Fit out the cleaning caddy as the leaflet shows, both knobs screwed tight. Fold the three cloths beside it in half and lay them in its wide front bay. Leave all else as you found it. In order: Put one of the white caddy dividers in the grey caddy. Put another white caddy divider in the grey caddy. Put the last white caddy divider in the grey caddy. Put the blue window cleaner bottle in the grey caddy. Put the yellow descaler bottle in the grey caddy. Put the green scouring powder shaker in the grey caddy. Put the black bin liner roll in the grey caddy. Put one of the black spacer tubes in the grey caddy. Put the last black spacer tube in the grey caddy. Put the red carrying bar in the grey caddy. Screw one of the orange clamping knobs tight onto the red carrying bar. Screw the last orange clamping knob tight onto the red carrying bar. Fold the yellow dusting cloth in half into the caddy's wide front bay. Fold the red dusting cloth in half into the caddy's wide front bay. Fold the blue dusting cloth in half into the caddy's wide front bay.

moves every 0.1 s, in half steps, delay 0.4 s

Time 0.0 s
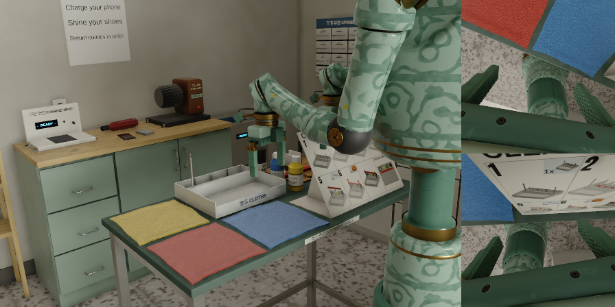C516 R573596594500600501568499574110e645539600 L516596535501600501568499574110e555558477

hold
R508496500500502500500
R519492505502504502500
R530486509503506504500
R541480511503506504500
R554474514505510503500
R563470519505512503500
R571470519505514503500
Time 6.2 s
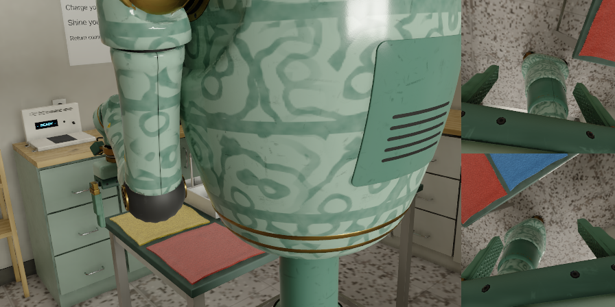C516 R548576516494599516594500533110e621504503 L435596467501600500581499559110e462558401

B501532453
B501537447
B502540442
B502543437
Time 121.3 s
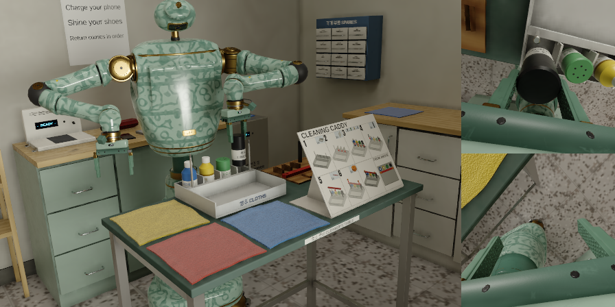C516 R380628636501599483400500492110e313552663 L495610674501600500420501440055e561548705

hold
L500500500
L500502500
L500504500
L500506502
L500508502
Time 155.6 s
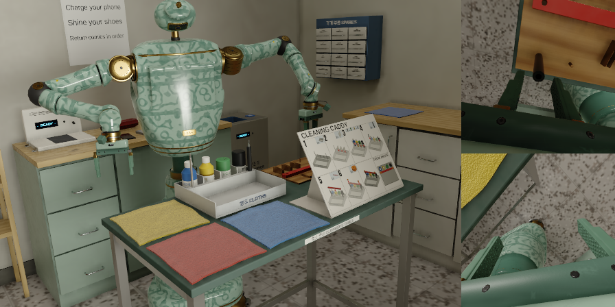C516 R380628636501599483400500492110e313552663 L581627738500600500420500440040e557524787

hold
hold
hold
hold
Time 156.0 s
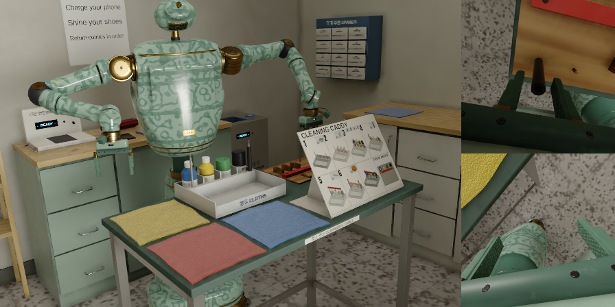C516 R380628636501599483400500492110e313552663 L581634738500600500420500440040e559527784

L500500500500500500460
hold
hold
hold
hold
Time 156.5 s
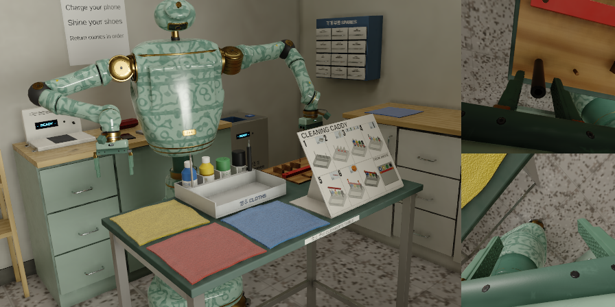C516 R380628636501599483400500492110e313552663 L581635738500600500420501440040e559528784

hold
L498486500
L498470500
L500454502
L500444502
L498440500
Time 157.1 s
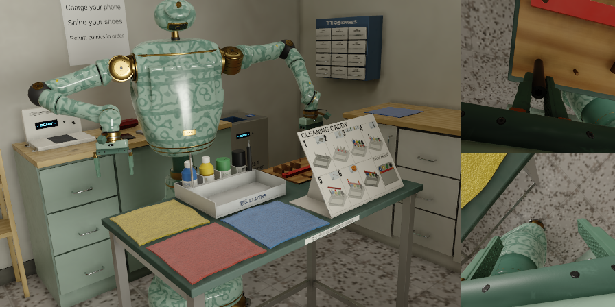C516 R380628636501599483400500492110e313552663 L581635738500600500420501440017e559528784

L498440498e478484524
L497446494
L494454489498500502500
L489460484
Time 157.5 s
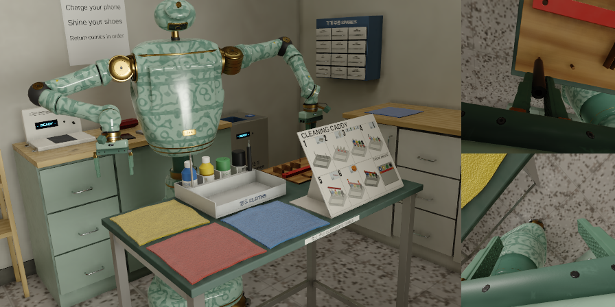C516 R380628636501599483400500492110e313552663 L581627738501600500420501440017e556524788

L485464476
L482472469
L477478464
L473480452
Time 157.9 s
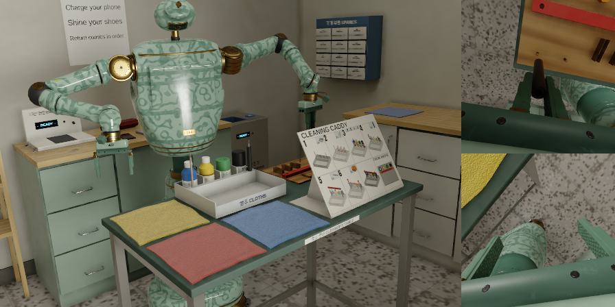C516 R380628636501599483400500492110e313552663 L580615737500600500420500440017e552520792

L467480441
L458478430500500500500e527520471
L456476427e530526466
L455474423
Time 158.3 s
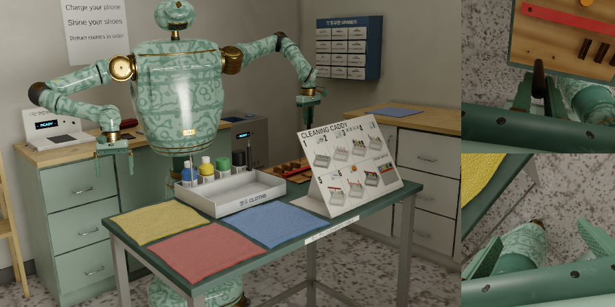C516 R380628636501599483400500492110e313552663 L576609731500600500420500440017e553519791

L455476423
L453476423
L453476423
L455476425
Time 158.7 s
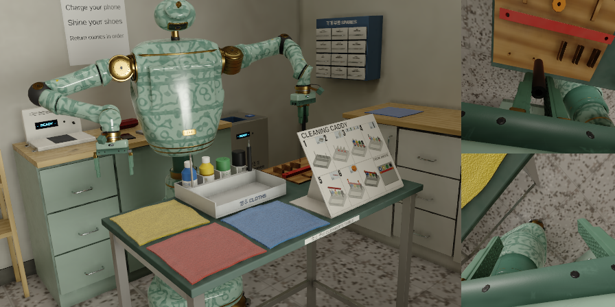C516 R380628636501599483400500492110e313552663 L568604718500600500420500440017e558523784

L455476423
L451476424
L449476424
L446476427
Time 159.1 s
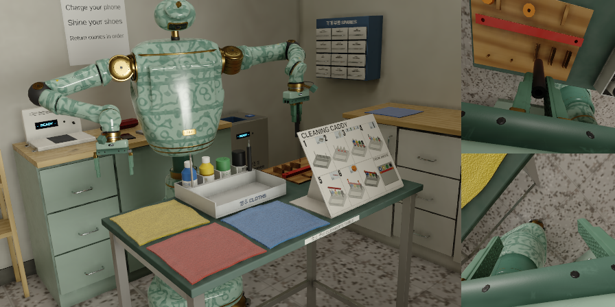C516 R380628636501599483400500492110e313552663 L558599702500600500420500440017e565530772

L444478431
L440480432
L437482435
L433482437
